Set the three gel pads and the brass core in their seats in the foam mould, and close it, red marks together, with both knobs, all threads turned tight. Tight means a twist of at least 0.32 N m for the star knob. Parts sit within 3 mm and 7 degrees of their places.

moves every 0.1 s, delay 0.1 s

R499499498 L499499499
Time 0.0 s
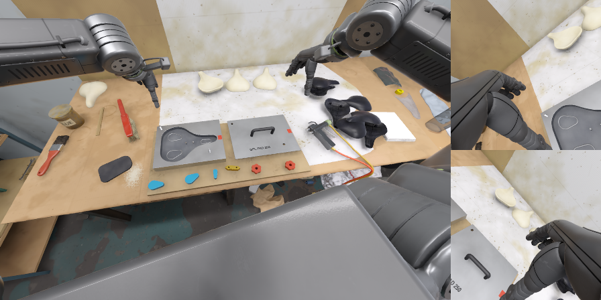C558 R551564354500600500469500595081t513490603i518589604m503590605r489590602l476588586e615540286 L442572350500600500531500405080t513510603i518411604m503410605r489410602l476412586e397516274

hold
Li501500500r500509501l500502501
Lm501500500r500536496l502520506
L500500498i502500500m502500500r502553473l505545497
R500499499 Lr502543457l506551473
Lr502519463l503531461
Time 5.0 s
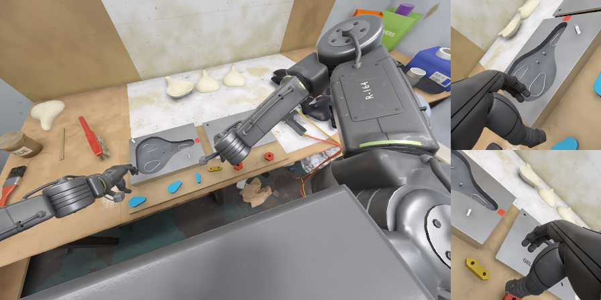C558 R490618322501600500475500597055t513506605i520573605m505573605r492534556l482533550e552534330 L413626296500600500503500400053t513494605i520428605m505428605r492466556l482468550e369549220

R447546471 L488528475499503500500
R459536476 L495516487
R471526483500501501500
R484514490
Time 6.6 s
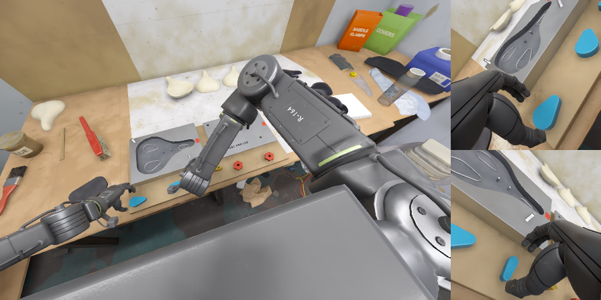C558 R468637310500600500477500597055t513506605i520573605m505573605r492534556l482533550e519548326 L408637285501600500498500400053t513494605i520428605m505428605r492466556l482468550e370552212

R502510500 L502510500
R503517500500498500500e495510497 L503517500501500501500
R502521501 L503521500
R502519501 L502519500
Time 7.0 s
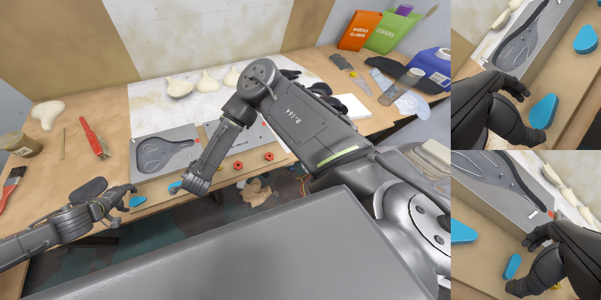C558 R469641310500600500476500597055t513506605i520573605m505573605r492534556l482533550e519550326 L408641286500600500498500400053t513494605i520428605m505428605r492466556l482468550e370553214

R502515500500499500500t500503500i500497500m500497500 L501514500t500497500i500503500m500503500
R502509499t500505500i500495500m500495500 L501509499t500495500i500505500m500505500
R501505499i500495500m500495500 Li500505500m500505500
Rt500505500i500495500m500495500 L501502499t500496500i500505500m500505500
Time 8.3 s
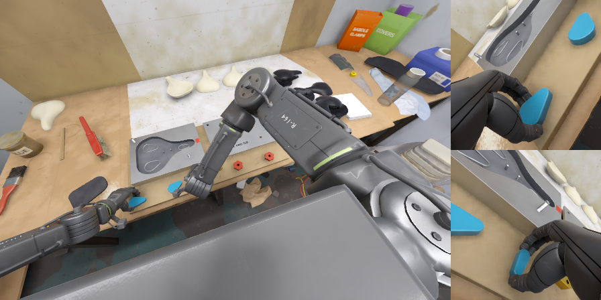C558 R469646310500600500475500597037t513514604i520564605m505564605r492534553l482533548e518554325 L409647286500600501498501400034t513485604i520437605m505438605r492466554l482467549e370555218

R499476503498497499500r500500498l500500498 Lr500500498l500500498
R497461508495491498500t501515497i499493499r500500498l500500498 Lr500500498l500500498
R493454515491482496500r500500498e531460511 Lr500500498l500500498
R488456523488472494500r500500498l500500498e543469512
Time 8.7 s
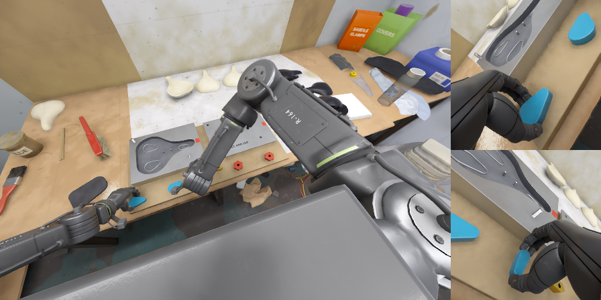C558 R468640311501600498471502596036t513514604i520563605m505563605r492534551l482534546e521549327 L409647286500600501498501400033t513485604i520438605m505439605r492467552l482467546e370555217

R485464529487465493500r500500498e544482510 Lr500500498l500499498
R483474532487462493500e529486505
R482482532489461494500
R481488532493461495500e503493500 L501500499r500499498l500499499
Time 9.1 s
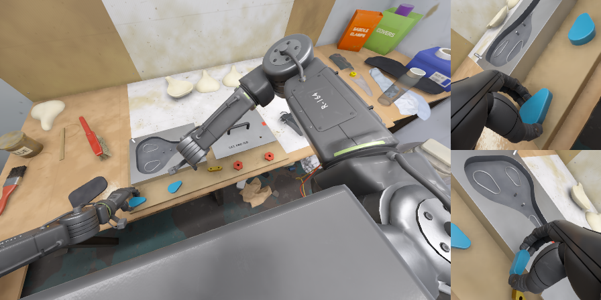C558 R464628319513598486442519579036t513514604i520563605m505563605r492534549l482534544e533540330 L408646286500600500498500400033t513485604i520438605m505439605r492467549l482466544e370555217

R481492531496460497500r500501499l500501499e502506501
R483496531499460499500e500513501
R485500531501460503500e501517501
R485502530502460507500
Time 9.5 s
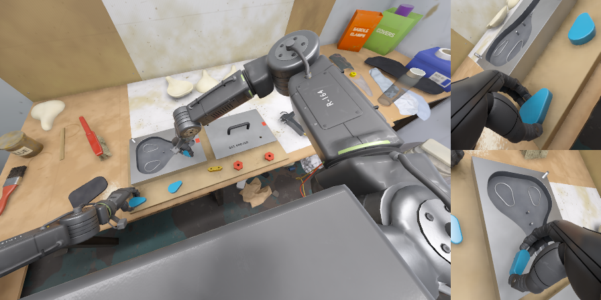C558 R458625330524596487415527545036t513514604i520563605m505563605r492534548l482534543e534540330 L409647286500600501498501400033t513485604i520438605m505439605r492466548l482465543e370556217

R485505530503460511500r499501499 Lr500499499
R486508530502460514500
R487515530501461516500
R489523530500463517500
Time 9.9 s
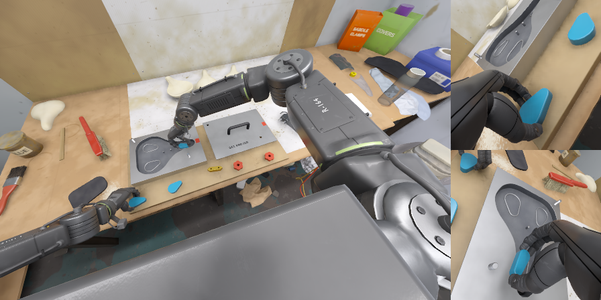C558 R452626340518598499402518503036t513514604i520563605m505563605r491535547l482535543e535549330 L409647286500600501498501400033t513485604i519438605m505439605r492465547l482465543e370555217

R492529523499470516500 Lr499499500
R496529514499481511500
R499523506500490506500
hold
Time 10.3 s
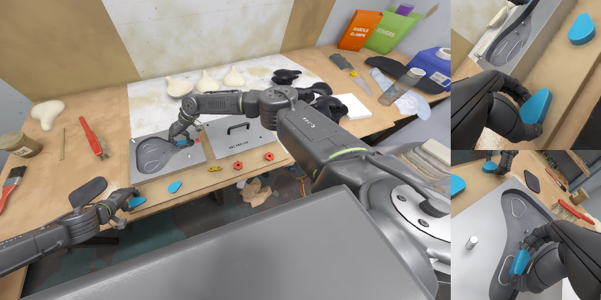C558 R448635348502600500405502468036t513514604i520563605m505563605r491535547l482535543e532567326 L409647285500600500498500400033t513485604i519438605m505439605r491464547l482465543e370555217

hold
hold
hold
R501499499
hold
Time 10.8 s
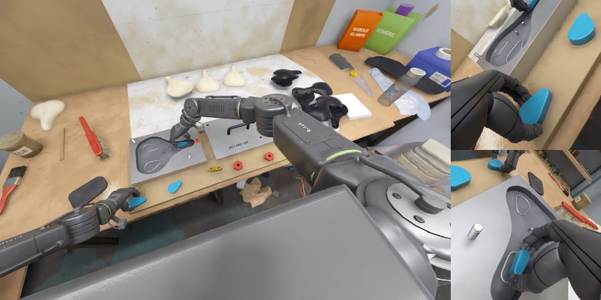C558 R448638349500600501406500465036t513514604i520563605m505563605r491535547l482535543e530570325 L409647286500600501498501400033t513485604i519438605m505439605r491464547l482465543e370555217

hold
R501499499
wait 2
R501503498500499501500
R501507498
R501509498
R501509499t500511499i500494500m500494499r500501500
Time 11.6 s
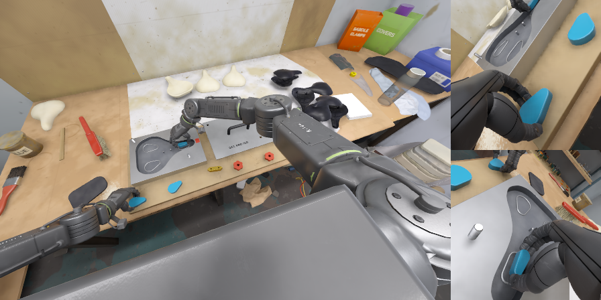C558 R448639349499600501407499464036t513514604i520563605m505563605r491535547l482535543e530571325 L409647286500600501498501400033t513485604i519438605m505439605r491464547l482465543e370555217

R501507499t500504500i500498500m500498500r500501500
Rt500499500i500501500m500501500r500499500
Rt500499500m500501500r500499500
Rt500499500i500502500m500502500 Lt500485498i500507499
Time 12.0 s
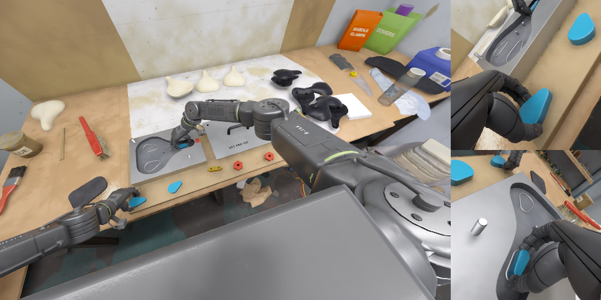C558 R448642349499600501407499464039t513513605i520564605m505564605r491536547l482535543e529572324 L409647286500600501498501400033t513485604i519438605m505439605r491464547l482465543e370555217

Rt500498500i500502500m500502500
Rt500497500i499504500m500504500
hold
Rt500499500i500502500r500499502l500499502
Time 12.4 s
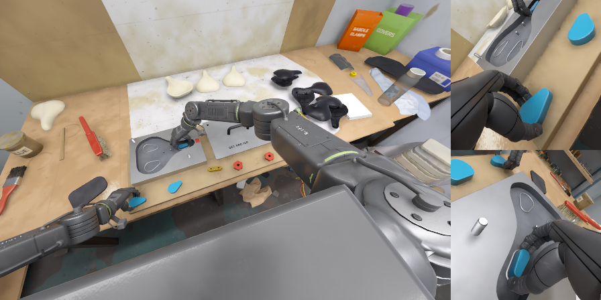C558 R448642349499600501407499464045t513510604i520568605m505567605r491535547l482535543e529573324 L409647286500600500498500400033t512484605i520438605m505439605r491464547l482465543e370555217

R501496499r500499505l500499504 L501495500
R501490499r500499504l501498504 L501488500
R501479494500502500500l500500502e509485508 L501478508500501500500
R500467485500507500500r500500502l501499502e520473512 L500467522500502500500
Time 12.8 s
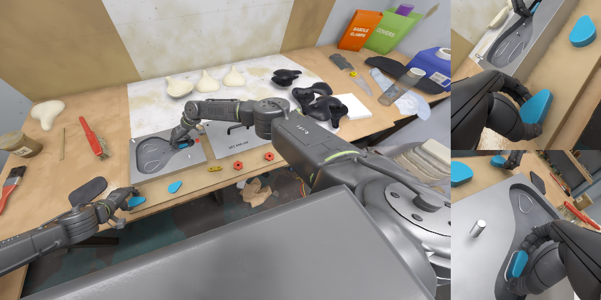C558 R448640349499600501407499464047t513509604i520569605m505569605r491534551l482533547e529572324 L409645286500600500498500400033t512484605i520439605m505439605r491464547l482465543e370555216

R499463471500515500500t500497500i500503500m500503500l501499502e525463515 L500465540500503500500
R498468456499522500500r500500502e519452515 L499470554501505500500
R497477445499527500500i500503500r500500502l500500501e509446511 L499479562501506500500
R498487440498528500500e501459506 L498488564501506501500t502485497m499507499
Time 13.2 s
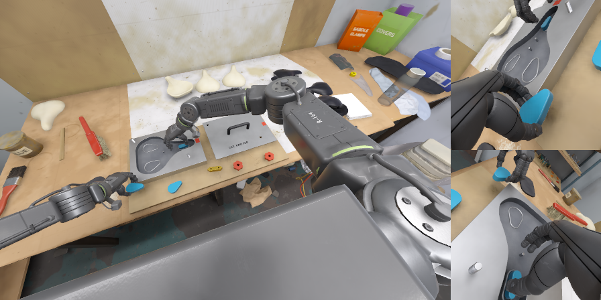C558 R446629339500600503402500481052t513507604i520571605m505571605r492534554l482532549e536561329 L408635299500600500494500400033t512484605i520439605m505439605r491464547l482465543e369552221

R498493438497528501500r500500502l500501501e500484502 L498493563501505501500
R497498436497529501500 L499497565501505501500
R495502434498533501500 L499498570501506500500
R493508436500534502500 L499501573501506500500
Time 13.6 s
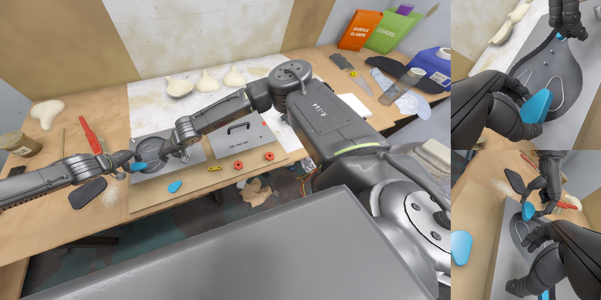C558 R446627319502600500401502513053t513507604i520572605m505571605r492533556l482533550e537552330 L407632320500600501488500401033t512484605i520438605m504439606r491464547l482465543e372549239

R493517442500532502500 L498504573502506500500e528499563
R494522455500525502500 L498507562502505501500e527507551
R497522471500516501500 L500509545e522513536
R499518485 L501509526
